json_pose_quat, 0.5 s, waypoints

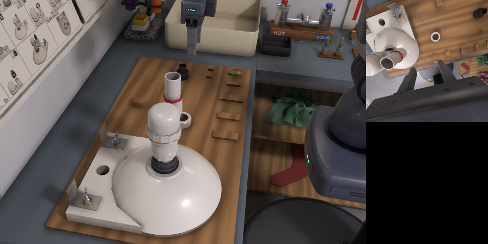R 495 11 1078, 0 0 -100, 2 -100 0, 54. Base. Camera 369 777 1494, 14 -75 -65, -98 -21 2
{"arm": {"position": [0.495, 0.011, 1.078], "rotation": [0.002, -1.000, -0.008, 0.000], "gripper": 0.054}, "base": [0.000, 0.000, 0.000]}

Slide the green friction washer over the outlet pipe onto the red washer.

{"arm": {"position": [0.450, -0.159, 0.997], "rotation": [-0.004, -1.000, -0.008, 0.001], "gripper": 0.057}}
